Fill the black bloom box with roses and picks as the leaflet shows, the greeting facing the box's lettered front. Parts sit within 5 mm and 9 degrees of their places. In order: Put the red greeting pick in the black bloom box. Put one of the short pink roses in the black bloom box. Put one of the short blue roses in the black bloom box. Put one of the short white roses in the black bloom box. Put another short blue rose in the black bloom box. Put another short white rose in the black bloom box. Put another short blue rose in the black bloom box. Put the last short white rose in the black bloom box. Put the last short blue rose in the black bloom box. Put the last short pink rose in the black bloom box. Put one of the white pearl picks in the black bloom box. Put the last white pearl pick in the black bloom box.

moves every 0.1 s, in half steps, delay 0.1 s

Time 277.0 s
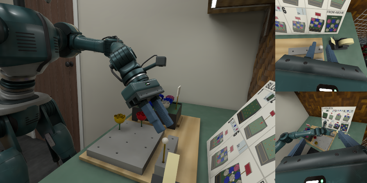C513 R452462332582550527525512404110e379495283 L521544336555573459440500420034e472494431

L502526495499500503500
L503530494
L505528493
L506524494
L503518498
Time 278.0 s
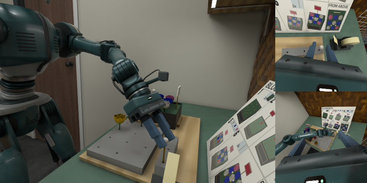C513 R452462332582550527525512404110e379495283 L522553334554574459440499420034e469499427

hold
hold
hold
hold
hold
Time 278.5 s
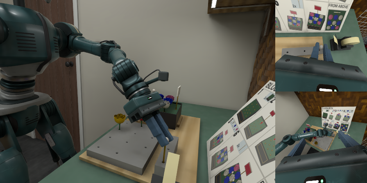C513 R452462332582550527525512404110e379495283 L522553334554574459440499420015e469499427

L500480500500500500497
L500456500
L503426501
L500408500
L500398500
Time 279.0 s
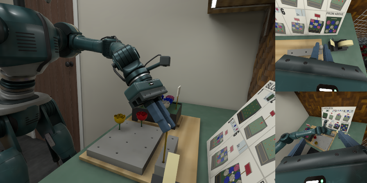C513 R452462332582550527525512404110e379495283 L522541334554574459440499420015e471495428

L501396502
L501400511502500499500
L501404522
L500416546500498500500
L501436571500494500500
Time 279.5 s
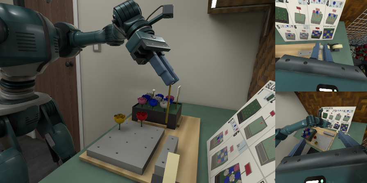C513 R452462332582550527525512404110e379495283 L522513338554574459440500420015e473480432

L501462591500490500500e529468585
L499482601500488500500
L499496604501488502500
L500502606501488502500
L499504604500488500500
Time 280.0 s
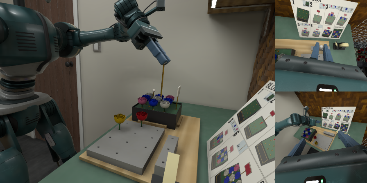C513 R452462332582550527525512404110e379495283 L522504364558573464448500415015e480473455

L500504606500490500500
L500502606501490502500
L499502604501488502500
L499504604501488502500
L499504604501490502500e477502591
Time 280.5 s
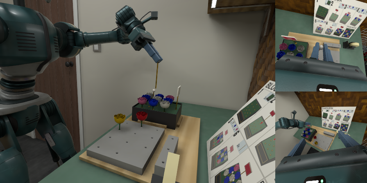C513 R452462332582550527525512404110e379495283 L521504393562572470457500410015e480474482

L500502606501490502500e470500590
L499502604500490500500e465506586
L499514601500488500500e463514581
L500530594500488500500e460518573
L499560572501492502500
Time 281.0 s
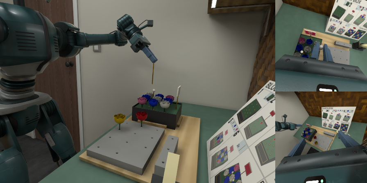C513 R452462332582550527525512404110e379495283 L521506422565572476466500406015e471476506

L498584545501496502500
L498596522
L499594507
L498576501
L497552499
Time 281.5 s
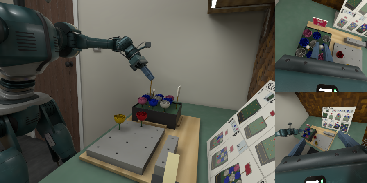C513 R452462332582550527525512404110e379495283 L521530431565573479469500405015e466485515

L497526499
hold
hold
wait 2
L502504499
L502508499500498500500
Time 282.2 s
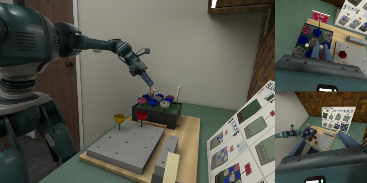C513 R452462332582550527525512404110e379495283 L521534431565573479469500405015e466488515

L500512500e503500496
L500516500e502496499
L500520500e500506500
L500524500e500512500
L500526500e500510500
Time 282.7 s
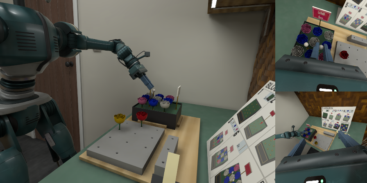C513 R452462332582550527525512404110e379495283 L521539431565573479470500405015e466489514

L500526500e500510500
L500520500e500508500
L498516501e500506500
L498510501e500504500
L500506500
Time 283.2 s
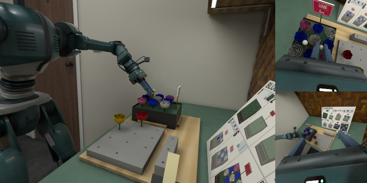C513 R452462332582550527525512404110e379495283 L521545431566573479470500405015e467491514

hold
hold
L500502500500500500513
hold
hold
hold
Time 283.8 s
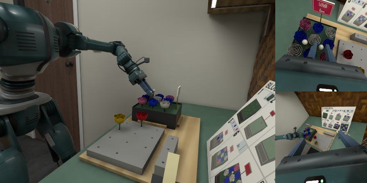C513 R452462332582550527525512404110e379495283 L521545431566573479470500405028e467492514

L497490499
L492472502
L482450508
L467430511
L455422514e482468526
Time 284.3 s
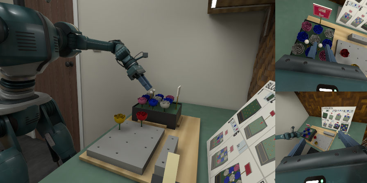C513 R452462332582550527525512404110e379495283 L518537432566572479470500405028e465490516

L444424518e476466527
L438430521500500500540
L437434522500500500540
L444444518501500502540
L459458514501500502540
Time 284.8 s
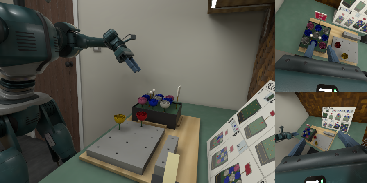C513 R452462332582550527525512404110e379495283 L503519436566572479469500405041e459482523

L477476508500500500540
L492492502500500500540
L500500500501500502540
L500500500501500502533
hold
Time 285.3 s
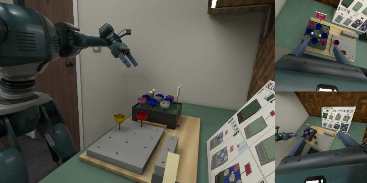C513 R452462332582550527525512404110e379495283 L497513438565573479469500405091e457480525

hold
hold
hold
hold
hold
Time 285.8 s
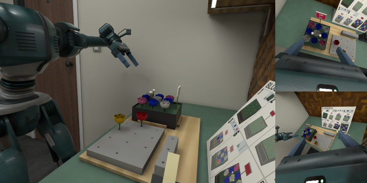C513 R452462332582550527525512404110e379495283 L497513438565573479469500405110e457480525

hold
hold
hold
hold
hold
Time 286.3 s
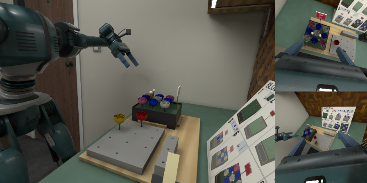C513 R452462332582550527525512404110e379495283 L497513438565573479469500405110e457480525

done
